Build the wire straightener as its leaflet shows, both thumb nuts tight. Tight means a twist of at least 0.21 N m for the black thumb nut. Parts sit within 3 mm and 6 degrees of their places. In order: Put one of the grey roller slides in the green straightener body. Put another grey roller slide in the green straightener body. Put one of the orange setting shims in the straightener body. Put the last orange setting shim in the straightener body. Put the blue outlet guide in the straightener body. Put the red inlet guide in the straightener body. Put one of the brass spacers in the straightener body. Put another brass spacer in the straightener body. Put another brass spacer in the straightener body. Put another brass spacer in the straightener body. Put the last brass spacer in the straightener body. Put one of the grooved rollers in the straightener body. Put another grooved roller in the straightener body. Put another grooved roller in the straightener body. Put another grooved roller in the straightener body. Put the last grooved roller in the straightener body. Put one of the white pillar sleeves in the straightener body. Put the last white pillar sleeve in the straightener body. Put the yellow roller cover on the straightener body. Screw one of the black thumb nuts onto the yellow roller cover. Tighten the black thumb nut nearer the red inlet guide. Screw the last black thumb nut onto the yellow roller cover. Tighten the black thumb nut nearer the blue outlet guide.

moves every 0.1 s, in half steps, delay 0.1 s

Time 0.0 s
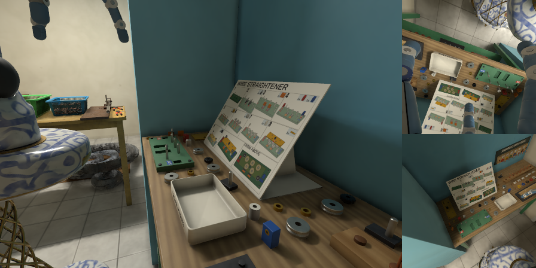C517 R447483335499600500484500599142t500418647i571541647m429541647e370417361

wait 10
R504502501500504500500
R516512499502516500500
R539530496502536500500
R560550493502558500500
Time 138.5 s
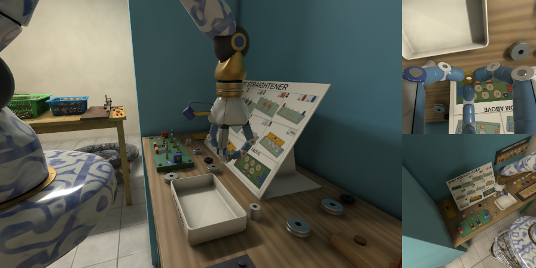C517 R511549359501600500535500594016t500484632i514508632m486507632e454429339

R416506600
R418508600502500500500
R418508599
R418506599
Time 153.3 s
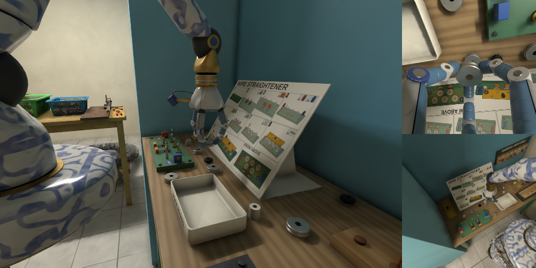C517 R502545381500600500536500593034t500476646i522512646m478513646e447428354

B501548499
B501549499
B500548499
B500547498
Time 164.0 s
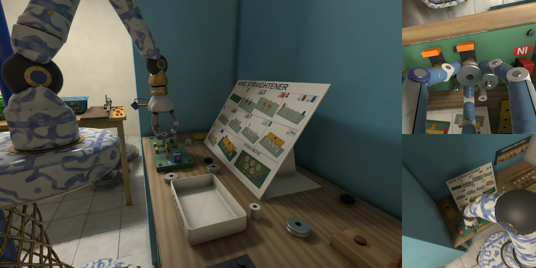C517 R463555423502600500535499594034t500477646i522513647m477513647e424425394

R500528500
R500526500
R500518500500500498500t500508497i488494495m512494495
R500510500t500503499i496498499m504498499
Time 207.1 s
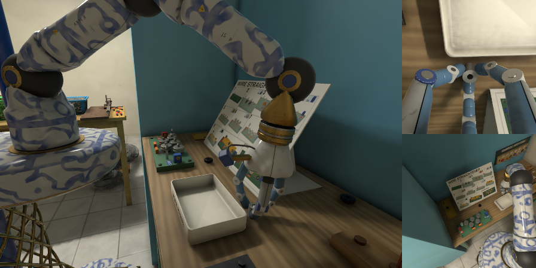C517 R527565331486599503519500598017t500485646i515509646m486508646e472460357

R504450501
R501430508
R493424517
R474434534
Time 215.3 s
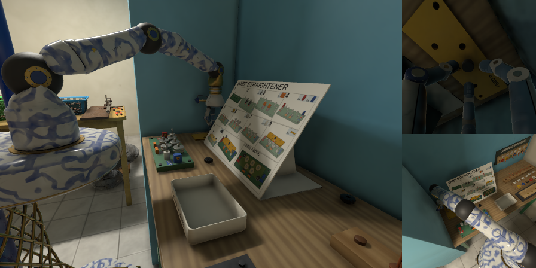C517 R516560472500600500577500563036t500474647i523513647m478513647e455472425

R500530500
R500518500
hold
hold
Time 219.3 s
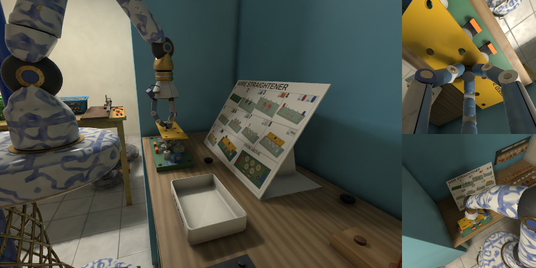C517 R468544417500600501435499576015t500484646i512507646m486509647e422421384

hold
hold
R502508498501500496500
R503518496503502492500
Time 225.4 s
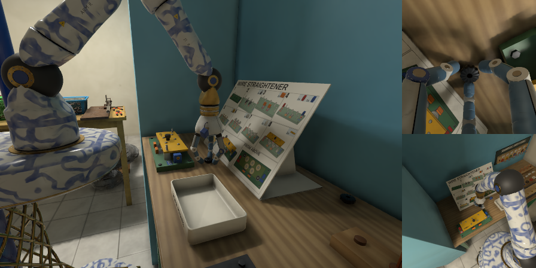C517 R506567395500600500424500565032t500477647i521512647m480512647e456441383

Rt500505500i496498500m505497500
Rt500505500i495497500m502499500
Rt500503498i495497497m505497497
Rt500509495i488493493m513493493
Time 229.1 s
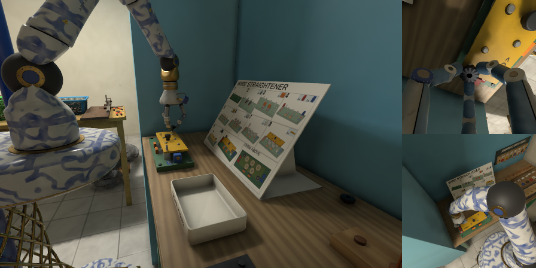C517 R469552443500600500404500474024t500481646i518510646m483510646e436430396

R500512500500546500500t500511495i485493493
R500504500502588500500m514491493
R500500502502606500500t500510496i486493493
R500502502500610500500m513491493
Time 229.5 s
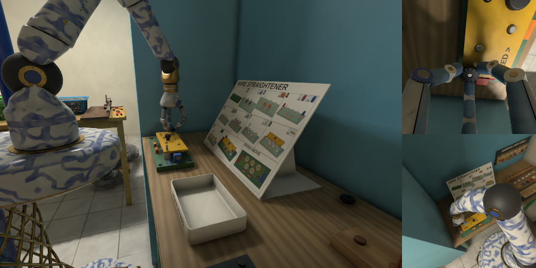C517 R469554443500600500404500528024t500481646i518510646m483510646e434431399

R500502502500610500500t500510496e476500527
R502500502500610502500
R502500502502610502500m512491494
R500502500502610500500
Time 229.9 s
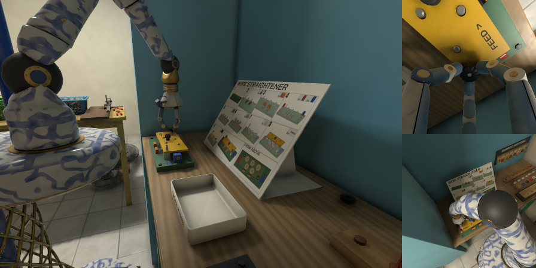C517 R469554443499600500458500591024t500480646i519509646m484510646e430431404

R500502502500610500500
R500502502500610502500
R500502502502610502500i486495494m511491494e476506525
R500502502502610500500
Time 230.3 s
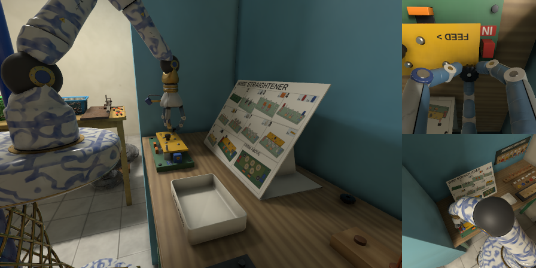C517 R469554442499600500540500592024t500480646i518509646m483510646e425432408

R500502502500608500500
R500502502500608502500
R500502502502610502500
R500502502502610500500
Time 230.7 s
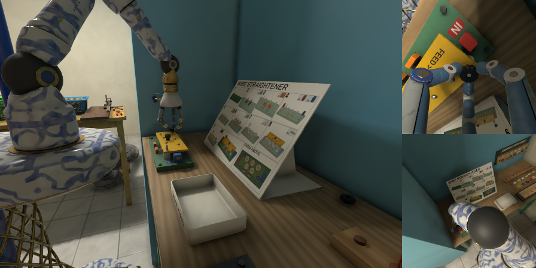C517 R469554443499600501595500532024t500480646i517510646m482509646e421433413

R500502502500610500500
R500502502500610500500e473512530
R500502502500610500500m513493493
R500502502500610500500
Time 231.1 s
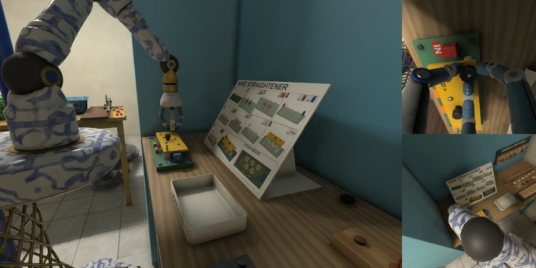C517 R469554443500600500587500450024t500481646i517510646m482509646e415435418

R500502502502610502500
R500502502502610500500e471520530
R500502500500610500500
R500502502500610502500
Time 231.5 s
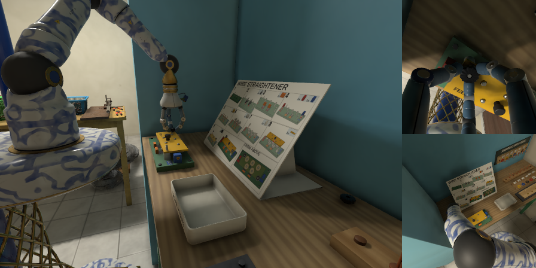C517 R469554443501600501520501402024t500481646i518511646m483510646e409439424

R500504502500608502500
R498502500500602500500t500507497i490495496m510493496
R498502500500564500500t500502499i496498499m503497499
Rt500499500i500501500m499500500
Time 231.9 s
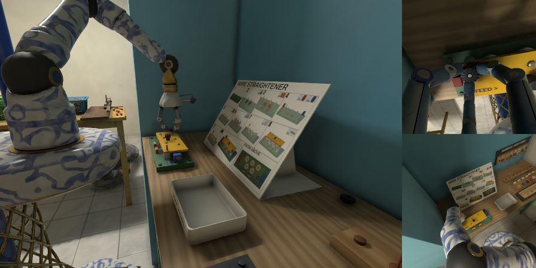C517 R469554443501600501453501412025t500481646i519510646m483511646e404443429

Rt500499500i500501500m498501500
Rt500498500i501501500m498501500
Rt500498500i501501500m498501500
Rt500497500i502502499m498501500
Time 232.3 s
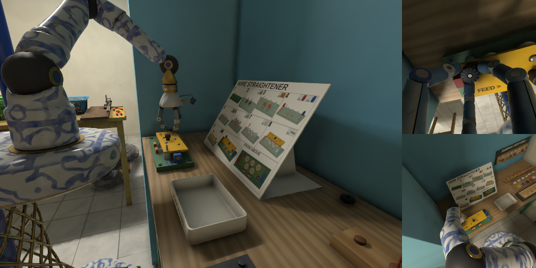C517 R469554443500600501453501412030t500478646i521512647m480512646e404443429

hold
Rt500498500
Rt500498500i501500500m498500500
R500500500500492500500
R500500500500454500500e507494493
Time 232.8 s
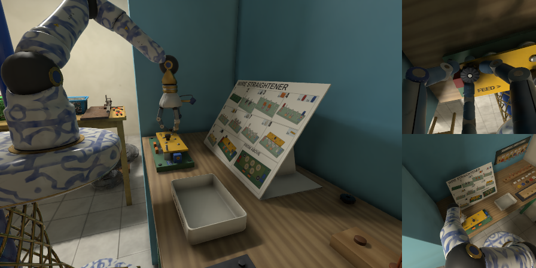C517 R469554443500600500455501411035t500475646i522513646m478512646e405443429

R502500500498412500500
R500498500498392500500
R500498500500390500500m500501500
R500498498500390500500
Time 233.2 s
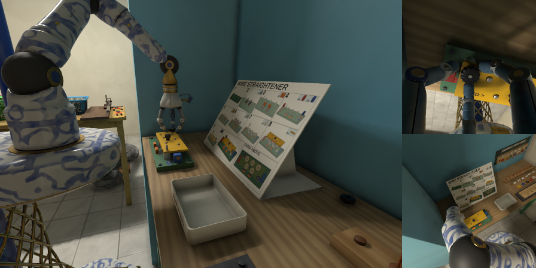C517 R469554443500600500528500404035t500474646i522513646m478513646e410439424

R502498500500390500500
R500500500500388500500
R500500500500388500500e522486475
R500498500500390498500
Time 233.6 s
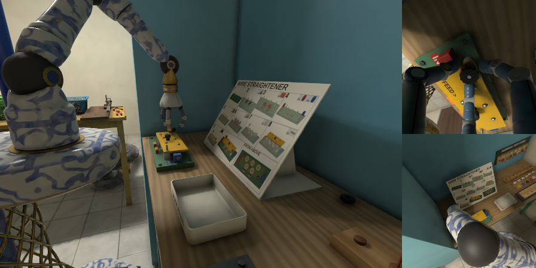C517 R469554443500600500591500458035t500474646i522513646m478513646e415435418

R500498500500390500500
R502498498500390500500
R502500498500390500500
R500500500500388500500
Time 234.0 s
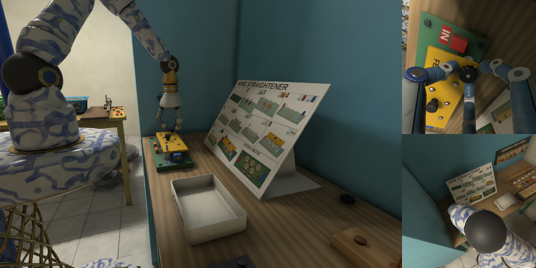C517 R469554443500600500591500541035t500474646i522513646m478513646e421433412

R500500500500388500500
R500498500500390500500e517496484
R500498500500390498500
R500500500498388498500
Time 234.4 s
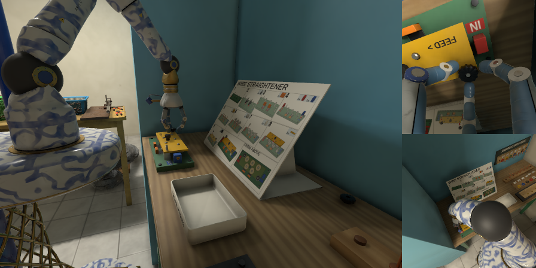C517 R469554443500600501529499596035t500474646i522513646m478513646e425431408

R500500500498390500500
R500500500500390500500
R500500500500390500500
R500500498500390498500
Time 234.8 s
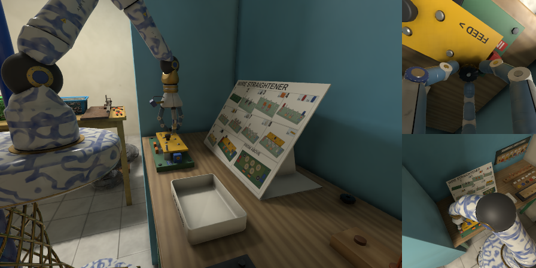C517 R469554443500600500447500585035t500474646i522513646m478513646e431431403

R500500500500390498500
R500498500498388500500
R500498498498388500500t500502500i499499500m502498500
R500500498500390500500t500504500i497498500m504497500e517502484
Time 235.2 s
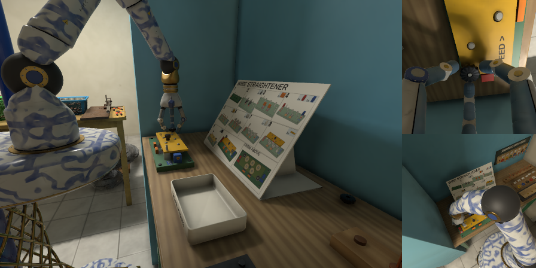C517 R469554443500600500401500515035t500475646i522513646m478513646e435431399

R500500500500398498500t500504500
R500500500500436498500t500504500i497498500m504498500
Rt500504500i501501500m504498500
R500500500500498500500t500504500m500501500
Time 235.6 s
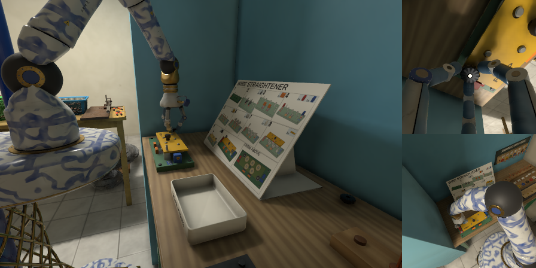C517 R469554443500600500406500466028t500480646i520512646m481510647e437432397

Rt500501500i498499500m503499499
Rt500504497i492495497m508496496
Rt500508496i487492495m514492494
R500500500500508500500t500507497i491495496m511494495
R500500500500548502500
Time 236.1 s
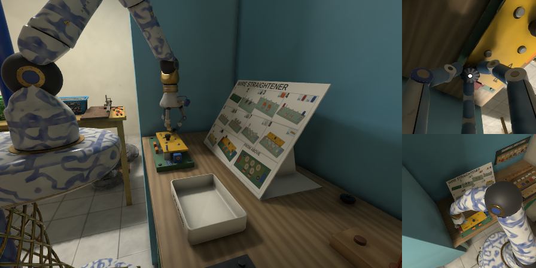C517 R469554443500600500405500469025t500481646i519510646m482509646e437432397

R500498500500592502500
R498498502500610500500i490496496
R498500502500612500500t500508496i488496495m511494494
R498500500500610500500t500509496i487495495m512493494
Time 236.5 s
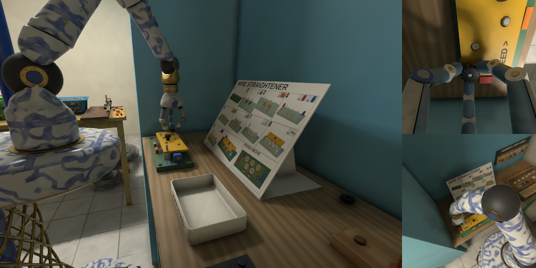C517 R469554443500600500410500543025t500480646i520510646m483509646e434431401

R498498502500610500500t500510495i486495494
R498498502502610502500t500510496e476500523
R498500502502612502500i486496494
R497500504500612500500
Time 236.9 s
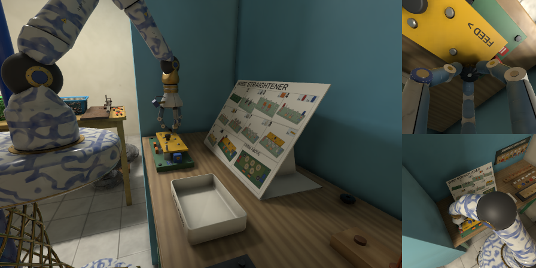C517 R469554443499600500473500596025t500480646i519510646m482508646e429431405

R497498504500612500500
R497500504500610500500
R499500504500610500500i488496495
R499500504502612500500
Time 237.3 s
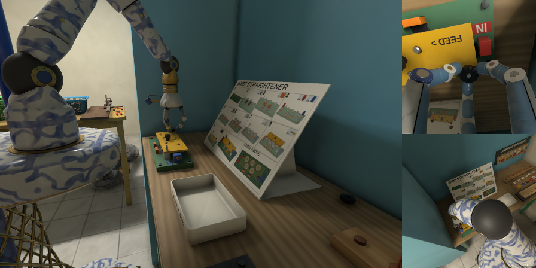C517 R469554443500600499555501583025t500480646i518510646m482508646e424432410

R499500504502612500500
R499500504500610500500e474508526
R499500504500610500500
R499500504502612500500t500511495i490494495m515494493
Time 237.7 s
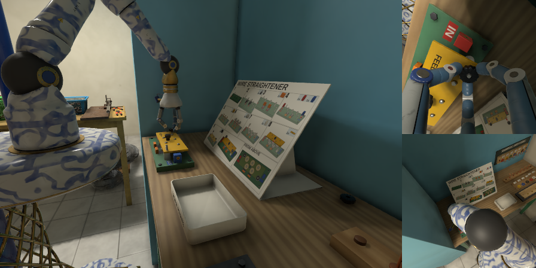C517 R469554443500600499599500513025t500480646i517511646m481508646e419433415

R499500504502612500500e474512526
R499500504500610500500
R499500504500610500500
R502500502500610500500
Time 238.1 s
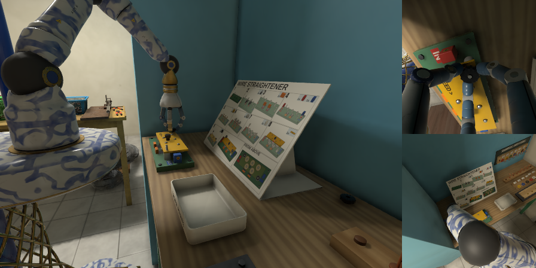C517 R469554443500600500575500434024t500482646i518511646m481509646e414436420

R502500502500612500500
R500500502500612500500e471522532
R500500500500610500500
R500500500500610500500
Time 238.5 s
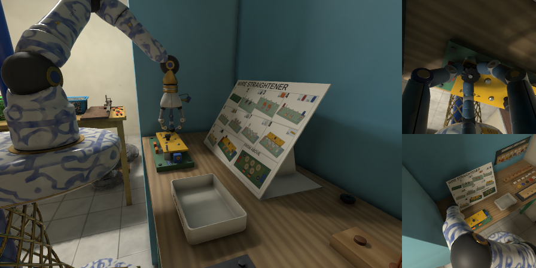C517 R469554443500600500500500400024t500482645i519511646m482510646e408440426

R500500500500604500500t500506497i490495496m511494495
R500500500500564500500t500502499i496498499m503498499
R500500500500522500500t500499500i500501500m499500500
Rt500499500i500501500m498501500
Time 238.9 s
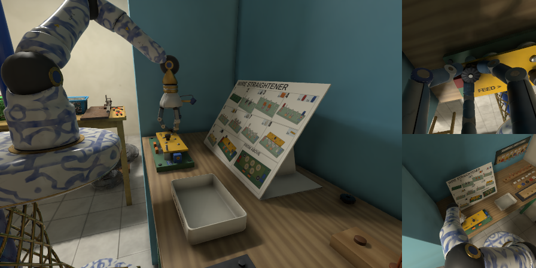C517 R469554443500600500451500413026t500481646i521511646m482510646e405443430

Rt500499500i501502500m498501500
Rt500498500i501502500m497501500
Rt500497500i502502500
Rt500498500
Rt500498500i501500500m499501500
Rt500498500i499499500m499501500
R500500500500492500500t500497501
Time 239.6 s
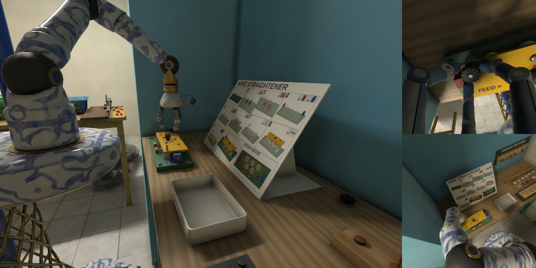C517 R469554443500600500452500412034t500477646i523513647m478512647e405444430

R500500500500452500500i499500500e507492493
R500500500500410500500
R500500500500392500500m500501500
R500498498500390500500
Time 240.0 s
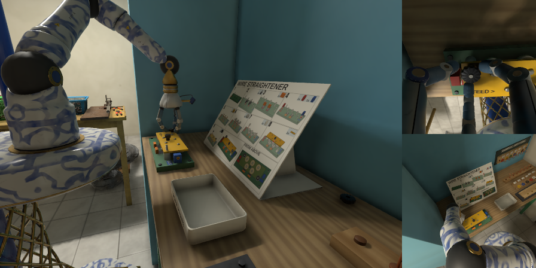C517 R469554443500600500486500401035t500475647i522513647m478512647e407442428

R500498498500390498500
R500500500502388498500i501500500
R500498500500390500500
R502498500500390500500e522488477
